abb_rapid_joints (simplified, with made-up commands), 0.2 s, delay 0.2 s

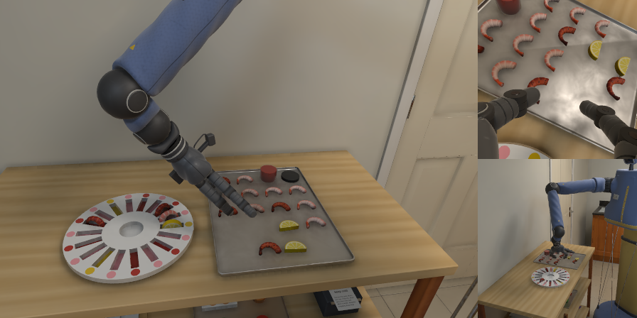R joints 92 12 -130 87 -83 19 9, 655 -190 87, -40 -43 -81, -83 54 13, 97, tips 0 -35 175, 15 126 155, -15 42 178. Torso joints 934. Base. Camera 343 381 567, 37 -79 -49, -89 -45 3
MoveAbsJ [91.7,12.4,-130.2,86.7,-83.5,18.9,8.7], v10, fine, tool0;
g_MoveTo 96.7;
Set_thumb [0.0,-34.8,175.4];
Set_index [15.2,126.4,155.3];
Set_middle [-15.2,42.4,178.3];
Set_torso [934.0];
Set_base [0.0,0.0,0.0];

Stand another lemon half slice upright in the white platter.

MoveAbsJ [91.4,17.8,-137.8,82.5,-75.4,46.3,32.6], v200, fine, tool0;
g_MoveTo 96.8;
Set_index [15.2,126.7,155.6];
Set_middle [-15.2,42.3,178.4];
